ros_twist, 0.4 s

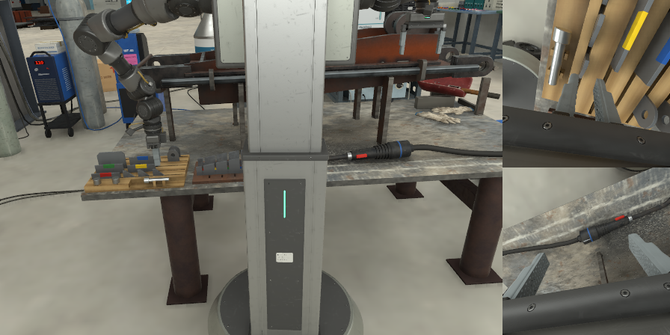R 356 -461 463, 0 0 -100, 0 100 0, 110. L 282 486 85, -1 0 -100, 98 21 -1, 22. Base. Camera -1046 3 678, 90 8 -42, 8 -100 -4

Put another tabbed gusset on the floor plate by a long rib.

right_twist: {linear: {x: 0.000, y: 0.000, z: 0.000}, angular: {x: 0.00, y: 0.00, z: 0.00}}
right_gripper: {position: 0.110}
left_twist: {linear: {x: -0.013, y: 0.016, z: -0.016}, angular: {x: -0.01, y: -0.01, z: -0.13}}
left_gripper: {position: 0.022}
cmd_vel: {linear: {x: 0.000, y: 0.000}, angular: {z: 0.000}}
